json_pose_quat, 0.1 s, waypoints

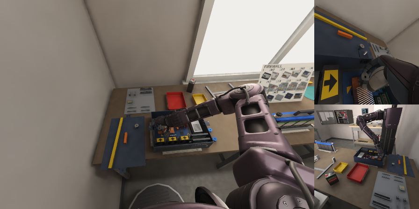R 456 -103 61, 0 0 -100, 77 63 0, 18, tips 14 24 104, 20 55 105, 5 55 105, -8 34 48, -18 35 43. Base. Head -12 48. Camera 128 -19 657, 65 -14 -74, -21 -98 0
{"arm": {"position": [0.456, -0.103, 0.061], "rotation": [0.001, 0.428, 0.904, -0.002], "gripper": 0.018, "thumb": [0.014, 0.024, 0.104], "index": [0.020, 0.055, 0.105], "middle": [0.005, 0.055, 0.105], "ring": [-0.008, 0.034, 0.048], "little": [-0.018, 0.035, 0.043]}, "base": [0.000, 0.000, 0.000], "head": [-0.210, 0.837]}

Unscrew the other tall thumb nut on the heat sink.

{"arm": {"rotation": [0.001, 0.432, 0.902, -0.001], "gripper": 0.005, "thumb": [0.013, 0.025, 0.104]}, "base": [0.000, -0.001, 0.000], "head": [-0.208, 0.847]}
